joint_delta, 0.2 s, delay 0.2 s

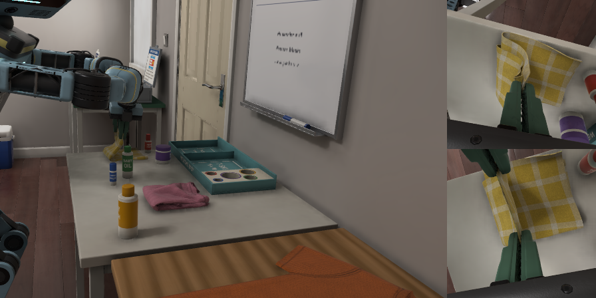R joints 111 16 -89 89 93 -79 -24, 491 16 873, -10 22 -97, 99 10 -8, 3. L joints 111 40 -90 108 -88 71 -17, 475 106 876, -3 -32 -95, 99 10 -7, 4. Torso joints 392. Base. Camera 419 -1487 1248, 28 92 -26, 96 -27 7

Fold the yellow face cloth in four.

R488474503422507494450497 L489480501438509503456502 B500500500
